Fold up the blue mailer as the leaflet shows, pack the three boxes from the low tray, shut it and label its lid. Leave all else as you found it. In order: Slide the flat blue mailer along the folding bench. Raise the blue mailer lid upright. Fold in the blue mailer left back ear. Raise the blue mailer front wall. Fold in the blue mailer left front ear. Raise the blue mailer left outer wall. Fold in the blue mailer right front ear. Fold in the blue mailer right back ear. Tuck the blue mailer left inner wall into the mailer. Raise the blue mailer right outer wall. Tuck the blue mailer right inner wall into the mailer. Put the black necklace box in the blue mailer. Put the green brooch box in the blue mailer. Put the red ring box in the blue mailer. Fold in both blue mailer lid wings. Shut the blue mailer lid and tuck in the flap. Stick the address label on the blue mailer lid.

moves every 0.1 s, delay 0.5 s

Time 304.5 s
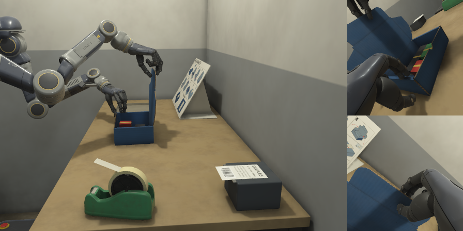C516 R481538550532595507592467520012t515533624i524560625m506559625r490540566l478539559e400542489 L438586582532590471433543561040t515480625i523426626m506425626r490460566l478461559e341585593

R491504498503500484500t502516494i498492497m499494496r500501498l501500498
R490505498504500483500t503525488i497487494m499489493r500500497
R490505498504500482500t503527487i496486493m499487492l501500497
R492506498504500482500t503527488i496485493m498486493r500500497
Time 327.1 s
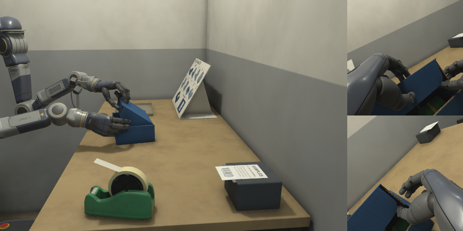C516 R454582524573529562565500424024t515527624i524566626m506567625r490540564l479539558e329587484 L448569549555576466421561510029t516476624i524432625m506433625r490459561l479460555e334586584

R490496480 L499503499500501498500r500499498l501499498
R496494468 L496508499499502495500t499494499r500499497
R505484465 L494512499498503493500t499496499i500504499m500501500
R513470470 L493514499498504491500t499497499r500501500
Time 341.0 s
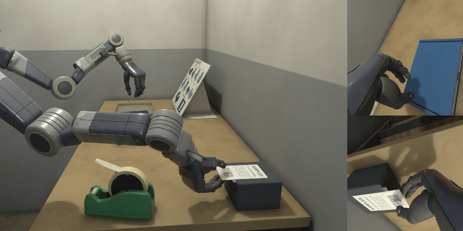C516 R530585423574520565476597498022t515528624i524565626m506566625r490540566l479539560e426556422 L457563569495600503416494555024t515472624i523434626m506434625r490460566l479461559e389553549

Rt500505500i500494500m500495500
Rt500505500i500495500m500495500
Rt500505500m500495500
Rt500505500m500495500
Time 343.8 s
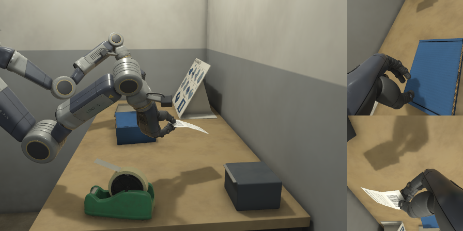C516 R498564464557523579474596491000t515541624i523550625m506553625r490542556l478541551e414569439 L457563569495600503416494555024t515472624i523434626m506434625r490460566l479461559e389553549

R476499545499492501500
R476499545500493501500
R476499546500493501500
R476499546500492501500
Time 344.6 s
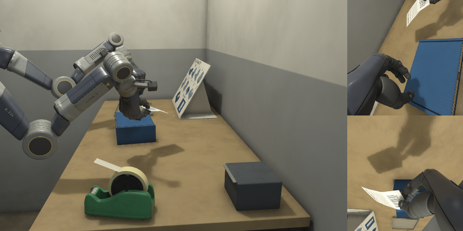C516 R476564506537526589474595483000t515541624i523550625m506553625r489542556l478541551e406572451 L457563569495600503416495555024t515472624i523434626m506434625r490460566l479461559e389553549

R483499531500495500500
R489499517
hold
hold
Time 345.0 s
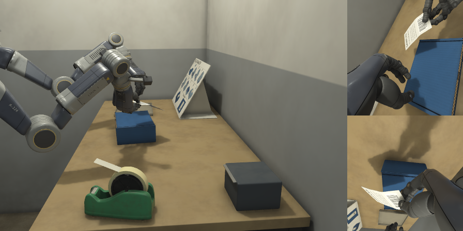C516 R465563527525527593475595480000t515541624i523550625m506553625r489542556l478541551e404570458 L457563570495600503416495555024t515472624i523434626m506434625r490460566l479461559e389553549

hold
hold
hold
R500500499
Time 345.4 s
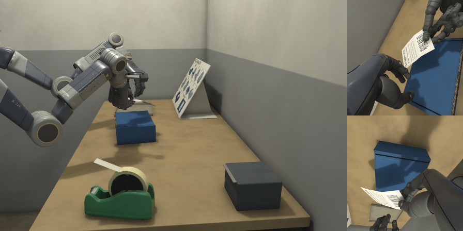C516 R459563539519527594476594478000t515541624i523550625m506553625r489542556l478541551e403568462 L457563570495600503416495555024t515472624i523434626m506434625r490460566l479461559e389553549

R501500498
hold
hold
hold
B500502498
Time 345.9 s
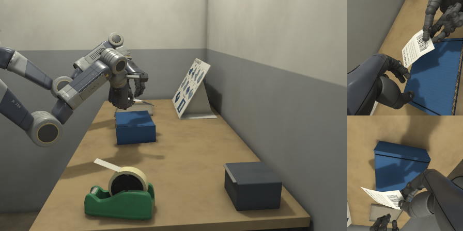C516 R459563538519527594476594478000t515541624i523550625m506553625r489542556l478541551e403568462 L457563570495600503416495555024t515472624i523434626m506434625r490460566l479461559e389553549

Rt501512495 B498509492
B496520483
B495530474
B494538467
B493546460
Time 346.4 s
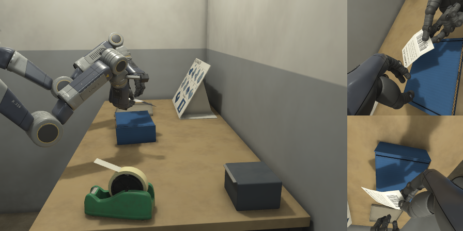C516 R459563538519527594476594478000t515541624i523550625m506553625r489542556l478541551e403568462 L457563570495600503416495555024t515472624i523434626m506434625r490460566l479461559e389553549

B492553454
B492557450
B491560447
B491562445
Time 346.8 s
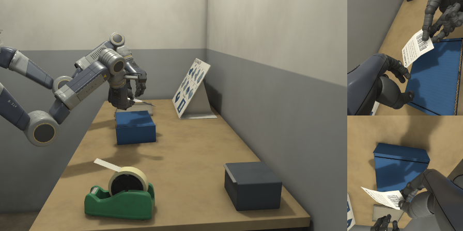C516 R459563538524527593475595480000t515540624i523550625m506552625r489542556l478541551e399568465 L458563569495600503419494559024t515472624i523434626m506434626r490460566l479461559e389553553

B491563445
B492562446
B492558449
B492553453
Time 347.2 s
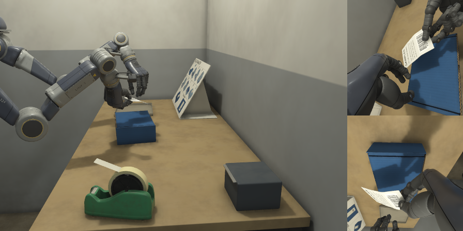C516 R456563540537527589472594483000t515540624i523550625m506552625r489542556l478541551e387568476 L460563572496600504428494569024t515472624i523434626m506434626r490460566l479461559e389553564

B493547459
B494539465
B495531473
B496522481
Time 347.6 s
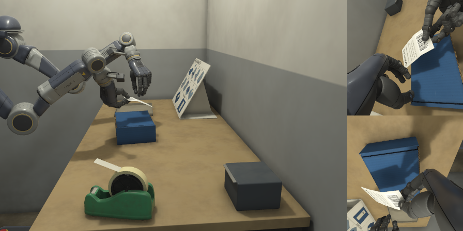C516 R454563543551527581470594488000t515540624i523550625m506552625r489542556l478541551e375568492 L462563574497600504441495581024t515472624i523434626m506434626r490460566l479461559e392553578

B497512489
hold
R498499498
hold
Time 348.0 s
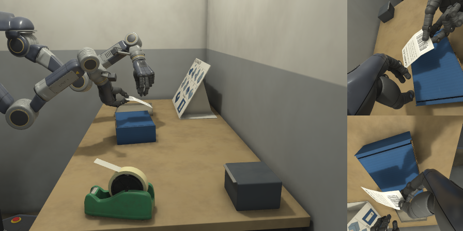C516 R452563546562527574468594492000t515540624i523550625m506552625r489542556l478541551e367568505 L465563575497600504452495588024t515472624i523434626m506434626r490460566l479461559e395553588

hold
R499499502500499500500
hold
hold
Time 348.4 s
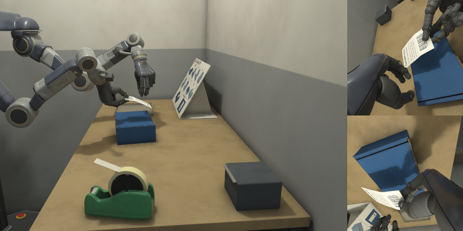C516 R452563546565527571468594493000t515540624i523550625m506552625r489542556l478541551e365568509 L466563575497600505456495589024t515472624i523434626m506434625r490460566l479461559e396553591

hold
R497509499500501500500 L501504487
R495519500 L503510474
R495519500500501499500 L504515464500499500500
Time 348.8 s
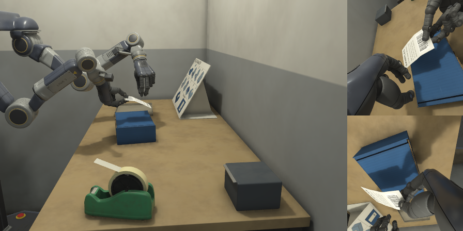C516 R452563546564527572468594493000t515540624i523550625m506552625r489542556l478541551e365568509 L466563574497600505456495589024t515472624i523434626m506434626r490460566l479461559e396553591

R497514499 L504517459
R498512499t500512496 L503519463
R499511500 L502519470
R499511500 L500520481
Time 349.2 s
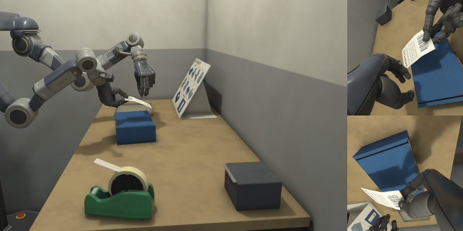C516 R452565546564527572468594493000t515540624i523550625m506552625r489542556l478541551e364568509 L466564572497600505455495589024t515472624i523434626m506434626r490460566l479461559e396553590

R499510500 L499519490
R499506500 L498515496
L498512499
L498510500
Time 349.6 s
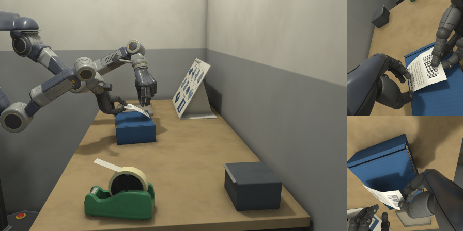C516 R451572546565526571468595494000t515540624i523550625m506552625r489542556l478541551e360572508 L468571556497600505455494589024t515472624i523434626m506434626r490460566l479461559e394554584

L498510500
L499510500
L498513501
L498513501m500498500
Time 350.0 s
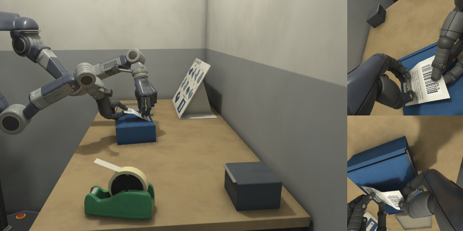C516 R451577546565527571468595494000t514540624i523550625m506552625r489542556l478541551e358573508 L469580550497600505455494589024t515472624i523433626m506434626r490460566l479461559e392557583

hold
Li501496501m501496501
Li501495501m501496502
Rt501509497i499494498m500497498 Li501494502m501495502
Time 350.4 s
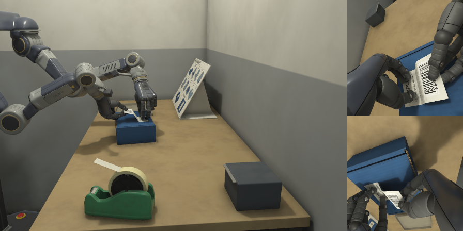C516 R450576546565527571468595494000t514540624i523550625m506552625r489542556l478541551e358573508 L469583550498600504455496589022t515472624i523435625m506435625r490460566l479461559e390558583

Rt500503499i500498499m500499499 Li501494502
Rt500499500i500501500m500501500 Lt499500500i501493502
Rt500498500i500502500m500502500 Li501493502m500495503
Rt500497500i499504500m500503500 Li501493502m500495503
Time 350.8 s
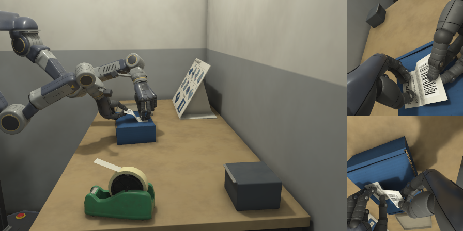C516 R450577546565527571468595494000t514540624i523551626m506551625r489542556l478541551e358573508 L469583550499600503455497589021t515473624i523437624m506436624r490460566l479461559e390559583

Rt500496500i500505500m500504500 Li501492502m500494503
Rt500495500i501510500m500506500r500500503l500499502
Rt500497500i500509499r500499504l501498505 Li501492502
Ri500508499m500503500r500498507l500499504 Li501491502m500494503
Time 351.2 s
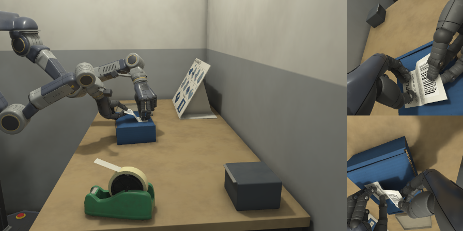C516 R450576546565527571468595494000t515539624i524552626m506552625r489542556l478541551e358573508 L469583550499600503454497589022t515473624i524436624m507435624r490460566l479461559e390559583

Ri500506500m501501500r500500504
Ri500500501r500501503l500500502 Li501491503m500494504
Ri500497501r500500502 Li501490503m500493504
Rr500500502
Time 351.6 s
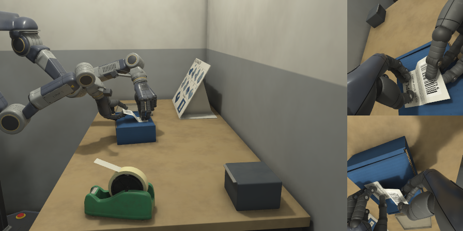C516 R450576546565526571469595494007t515535624i524556625m506557625r490542557l478541552e358573508 L469583550499600503455497589022t515473624i524436625m506435624r490460566l479461559e390559583

Rm500501501l501500502
R499500499i500499500r500500501 Li502489502
R495500498r500499501 Lm501493503
R491500496m500499500l500500501
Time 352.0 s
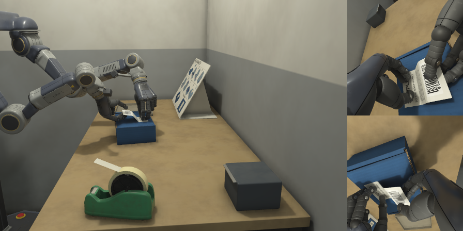C516 R450576546565527571469595494014t515534624i524564625m507560625r490542563l478540556e358573508 L469583550499600503455497589023t515473624i523435625m506434625r490460566l479461559e390559583

R490500494i500499500r500499501l500499501
R490500494 Li501488501
R490501494
R489501494
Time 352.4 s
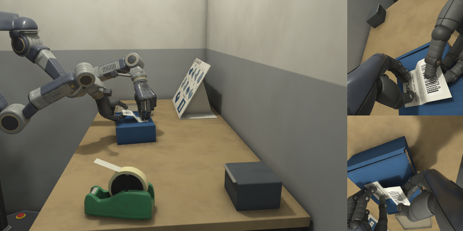C516 R450576546565527571469595493012t515534624i524561625m507561626r490541565l479540558e358573508 L469583550499600503455497589023t515473624i523435626m506434625r490460566l479461559e390559583

R489500494 Lm500492503
R489500495
R488504495
R487508496
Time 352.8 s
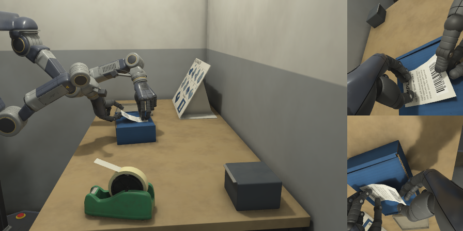C516 R446576544565526571469595494012t515534624i524560626m507560626r490540566l478539560e355575507 L469583550499600503455497589023t515473624i524435626m507434625r490460566l479461559e390559583

R486515497 Li502492502m500492503
R487521498
R493526499 Li502493502
R500526500 L498512501502500502500
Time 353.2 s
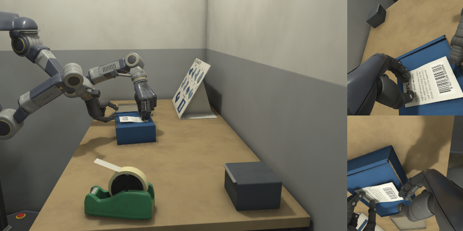C516 R441576542565526571469595494012t515534624i524560626m507560626r490540566l478539560e351578506 L469583550499600503455497589025t515473624i524432625m507434625r490460566l479461559e390559583

R506520501
R509512501 Li501494501
R506505501
R502501500
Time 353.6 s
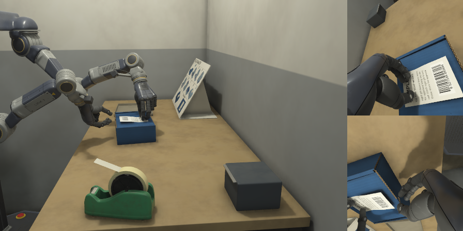C516 R434583540565527571468595493012t515534624i524560626m507560626r490540566l478539560e344582505 L469583550499600503454497589025t515473624i524432626m506434625r490460566l479461559e390559583

Li501495501
hold
hold
Lm499493502
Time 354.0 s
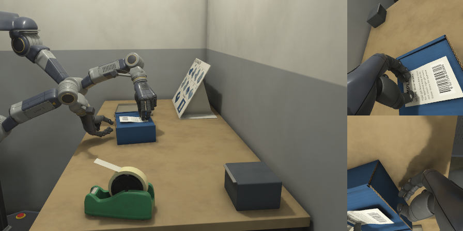C516 R436591541565526571469595494012t515534624i524560626m507560626r490540566l478539560e341583504 L469583550500600503454497589025t515473624i524432626m506433626r490460566l479461559e390559583

R501500500 Li501496500
R502501500
Li501496501m500494502
hold
Li501497501m501494503
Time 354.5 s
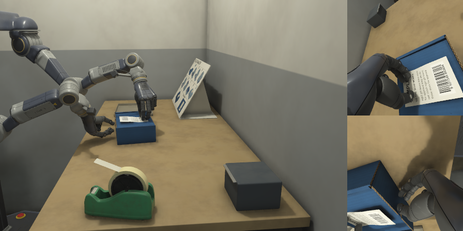C516 R437592541565527571469595494012t515534624i524560626m507560626r490540566l478539560e341582504 L469583550500600503454497589025t515473624i524432626m506433625r490460566l479461559e390559583

Li501497501m501495503
L494511500
L488510499
Rt501499501 L482509497i500498501
